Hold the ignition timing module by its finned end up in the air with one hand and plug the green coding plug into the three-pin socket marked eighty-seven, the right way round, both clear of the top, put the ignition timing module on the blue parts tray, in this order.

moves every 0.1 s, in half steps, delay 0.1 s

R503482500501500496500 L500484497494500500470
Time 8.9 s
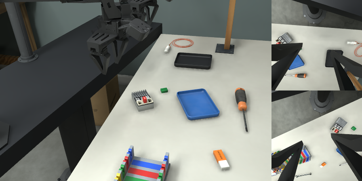C533 R482593427498600500547501588066 L508593505500600502547498588066

L506488486494512503500
R501480501 L513494468497532508500
R504478501 L523502444496560516500
R504476501500500497500 L535508421493584521500
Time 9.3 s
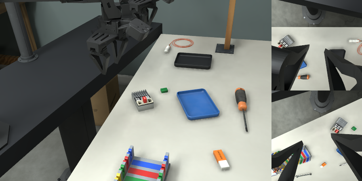C533 R482593427498600499547502588066 L509594502497600503557499582036

R517484511494504497500 L543516410487602524500
R537498526484512498500 L547526406481612527500
R560518550472524497500 L550534409474618528500
R576536574460532491500 L553540414467620529500
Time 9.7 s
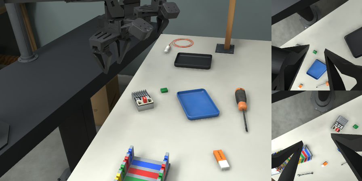C533 R484594428496600495551506586066 L514600490485599504592512538036

R581548594452540483500 L556544423460620528500
R580556607449544474500 L557546430455620528500
R568562615449548463500 L559550440449620525500
R557568621449548454500 L557554450445620524500
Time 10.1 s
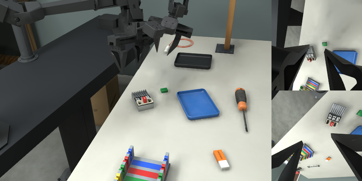C533 R496604441498595470570522568066 L522610478470595501590529467036

R534568618455548449500 L554550461440612519500
R513564610462544445500 L548544469440600516500
R499560593469538446500 L541540479443586514500
R494558565476530453500 L530546485452570511500
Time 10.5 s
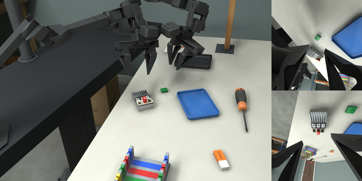C533 R501618459509584446590516541066 L530622473458591497548520415036

R497552534483522463500 L516544487463552508500
R507528507493514473500 L499526482472530503500
R516504490500508483500 L486506483482516498500
R516490487
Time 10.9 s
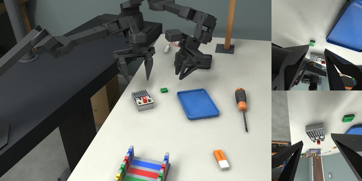C533 R500628465517576437596503529066 L532632472452588494522506403036

R514476489 L486466489
hold
hold
R509468497504502493500
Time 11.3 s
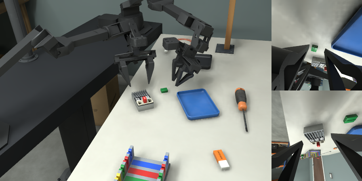C533 R501630464517576437596503529066 L531635471452588494520505402036

hold
hold
hold
hold
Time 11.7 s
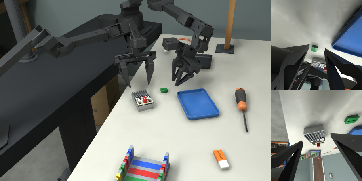C533 R500631463517576437596503529066 L531635471452588494520505402036

R506472500503500486500 L490460490490502496500
R503484497503500480500 L479466490489502494500
R506494486503498477500 L468478490
R509498477504498479500 L459490490
R513498476 L462506490493502496500
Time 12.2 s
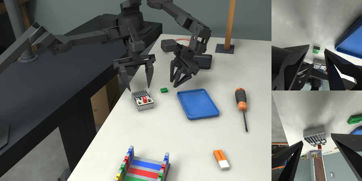C533 R500634462519574436596499528066 L529636472453588493521504402036

R517492478 L472510491494502497500
R519480482 L485498490
R517468489506502492460 L489490489493502499465
R514460497506502492460
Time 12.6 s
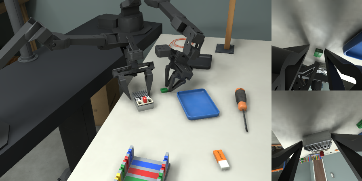C533 R500640458523574436596496529066 L525641473453588495520505402035

R514458500504500490460
R514458500504500490490 L489484491496502499500
R513458502504502490490
R513458502506502492490
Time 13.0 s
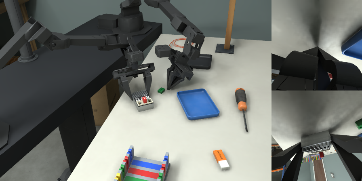C533 R500640457523574436595496530055 L525641472453588493521503402000

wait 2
L504466493494500497536
L516448493494498497500
L521440496
L524434493493498499500
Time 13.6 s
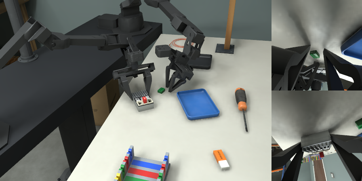C533 R500640457523574436595496529055 L525641472453588493521504402036

hold
hold
hold
hold
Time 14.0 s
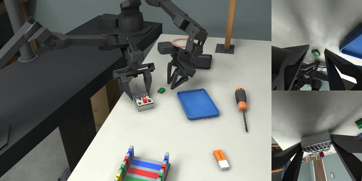C533 R500640457523574436595496529055 L527639473453588494521505402036

hold
L503444486490486496500
L500436486489472497500
L492430489489456497500
L485430487489444497500
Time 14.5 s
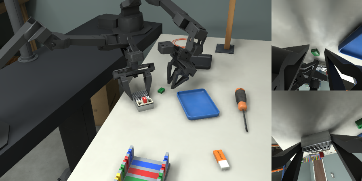C533 R500640457523574436595496529055 L527638473453588492526505404036

L482440490489434497500
L477448488489430497500
L479454490489434497500
L482458490490442496500
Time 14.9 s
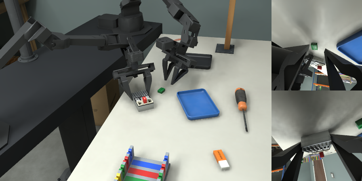C533 R500640457523574436595496529055 L525634473460588476557504418036

L489460491490460496500
L493460490
hold
hold
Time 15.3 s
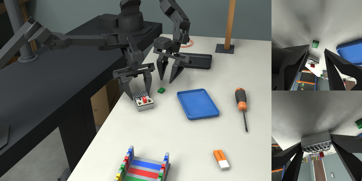C533 R500640457523574436595496529055 L522634473468588466576502435036

hold
L493478493493496499500
L487494493496492499500
L482506490497490500500
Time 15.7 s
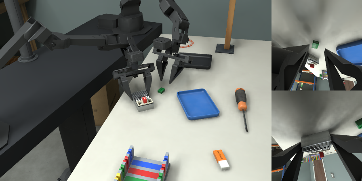C533 R500640457523574436595496529055 L522635473469588465577502436036

L480510486
L485508481496496499500
L490508482496498499500
L494500483
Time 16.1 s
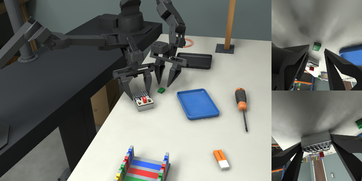C533 R500640457523574436596496529055 L520638472470589464579502439036

hold
hold
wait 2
L497484483
L499488482
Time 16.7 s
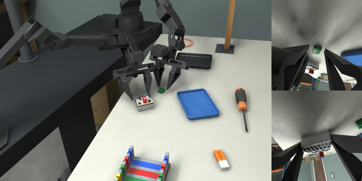C533 R500640457523574436596496529055 L520640472471589465579502439036

L497490480
L497490480
L497486480
hold
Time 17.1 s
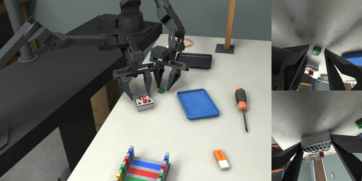C533 R500640457523574436596496529055 L520641472471589465579502439036

L496484482493500499464
hold
hold
hold
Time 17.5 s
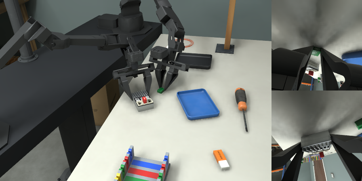C533 R500640457523574436596496529055 L520642471471589464579502439017

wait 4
R513448502 L502440484493498499500
R513438502504500493500 L504400482493492501500
R514424500 L509368477497464517500
R516408502504500490500 L514346469500434534500
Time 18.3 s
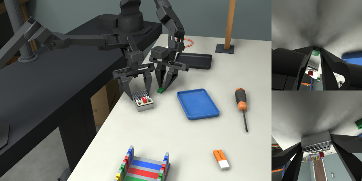C533 R500640457523574436596496529055 L519641471470589465580504441017

R518396504506498489500 L517354466505408551500
R521390510507496487500 L520368469511394562500
R524384521509486489500 L517376472515392569500
R527380530509478489500 L512378472518392572500
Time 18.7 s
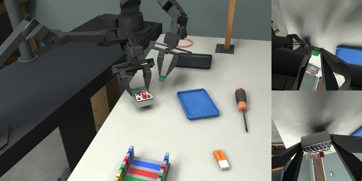C533 R500635457523574436595497530055 L520626469466584459594529481017

R528378537510472490500 L509378472519396577500
R528376543510468490500 L509376472522398579500
R524380544510466490500 L509374475522400582500
R521384541507464490500 L512372477523404584500
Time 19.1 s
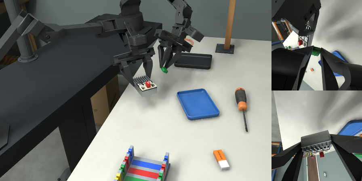C533 R503625460529575440591498542055 L520616466459576450566562542017

R519392537507464490500 L514368477526408586500
R518398533504464490500 L516366479528410588500
R515406530503466492500 L516364482529414592500
R515410527501466490500 L514364486529418592500
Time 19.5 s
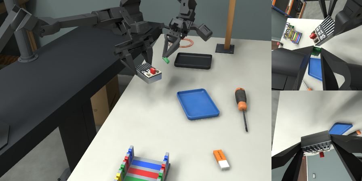C533 R505617465539576448582498558055 L521605464453567442499565576017

R514414528503468489500 L514362489529424592500
R512416530503468489500 L510368490528432591500
R511420528503472489500 L493390490523444578500
R508424526503474489500 L472416488518458564500
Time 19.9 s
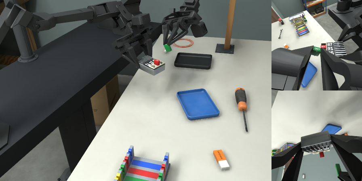C533 R507612469547576454571499571055 L523593462449556434437529572017

R508428523503478489500 L456442487508474540500
R507432518503480489500 L445464487
R506436514 L452470491
hold
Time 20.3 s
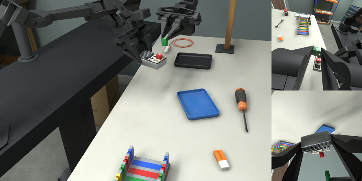C533 R507609472552575459562500579055 L519588460448549430420500560017

hold
hold
hold
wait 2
L494484503494500500500
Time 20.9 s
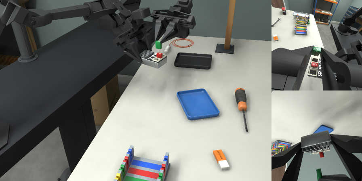C533 R508609472553575460560500580055 L516590460447548430420499560017

L491512503497500506500
L490528504499502507500
L489536503
L491534503500502506500
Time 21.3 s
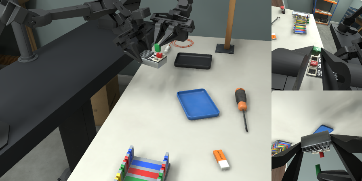C533 R508609472553575460560500580055 L515594460446547431420497560017

L493522501
hold
hold
L497490497
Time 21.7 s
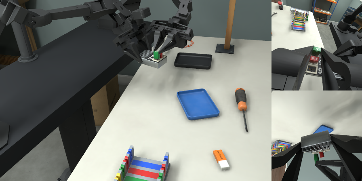C533 R508609472553575460560500580055 L514599461444547432421495561017

hold
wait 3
L497486497494500500500
L497488497493500499500
L497490497
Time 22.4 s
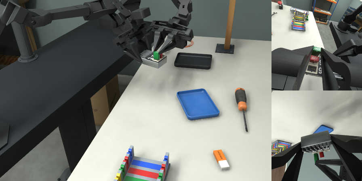C533 R508609472553575460560500580055 L514599461444547432421495561017

L497492497
L496494499
L496498499
hold
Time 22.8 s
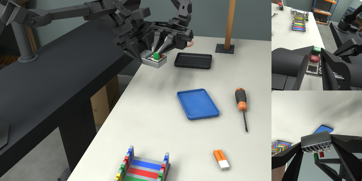C533 R508609472553575460560500580055 L514600461444546431421496561017

hold
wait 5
L499492499496500499500
L499492499494500497500
hold
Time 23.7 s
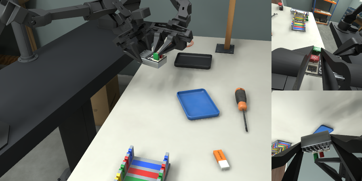C533 R507609472553575460560500580055 L514600461444546431421496561017

L499494499
R504440507 L497494500
L497496500497500497500
hold
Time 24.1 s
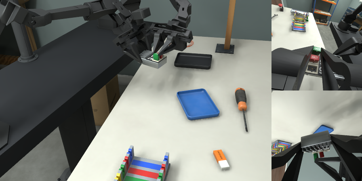C533 R507609472553575460560500580055 L514601461445545430421498561017

hold
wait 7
L497494500
L497496500
L497498500497498497500
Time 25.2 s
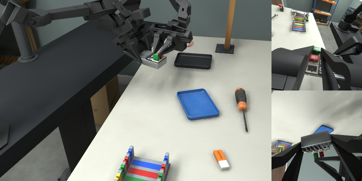C533 R507609472553575460560500580055 L514601461445545430421498561017

hold
hold
L496494501
hold
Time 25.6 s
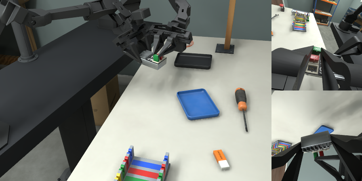C533 R507609472552575460560501580055 L514602460446545429420498560017

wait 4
L503486500503502503500
L509482497506504506500
L510482496507504507500
hold
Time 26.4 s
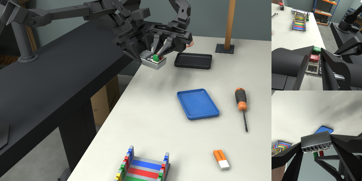C533 R507609472553575461560501580055 L514602461444545430420495560017

L509486494
L507488496497498500500
L507488496497498500500
hold
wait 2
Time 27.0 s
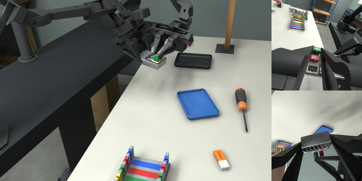C533 R507609472553575460560501580055 L514602461442545432421491561017

hold
hold
hold
L507488496
L507486496
L507486496497498500500
hold
hold
L506488494
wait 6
L506488497497498500500
hold
hold
L506486497497498500513
L507480499496498501540
L515460513497496506540
L524446530501494516516
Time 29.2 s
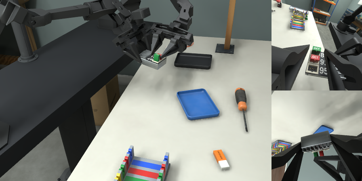C533 R507609472553575460560501580055 L514602460442545432421491561050

L536466548518486544500
L545488557535478575500
L548504557547474599500
L545514548554474612500
